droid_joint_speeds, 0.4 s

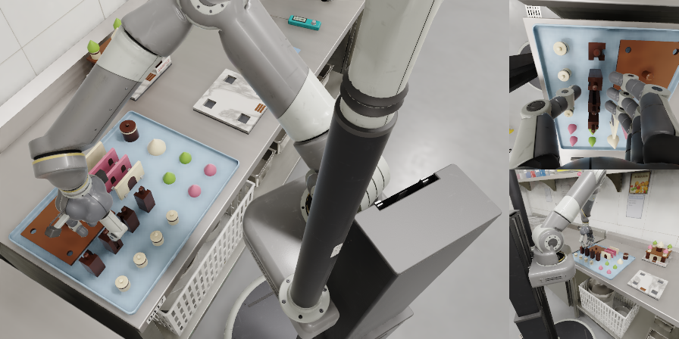R joints -19 44 50 109 -59 57 46, 336 439 124, 0 0 -100, 86 51 0, 45, tips 0 -36 176, 30 33 178, 0 33 178, -30 33 178. Torso joints 890. Base. Camera -227 360 1031, 49 -28 -83, -49 -87 1

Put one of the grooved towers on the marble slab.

[-0.11, 0.16, -0.16, -0.01, -0.11, -0.18, 0.13, 0.70, 0.000, 0.000, 0.000, 0.000, 0.000, 0.000, 0.000, 0.000, 0.000, 0.000, 0.000, 0.000, 0.000, 0.000, 0.000, 0.000]
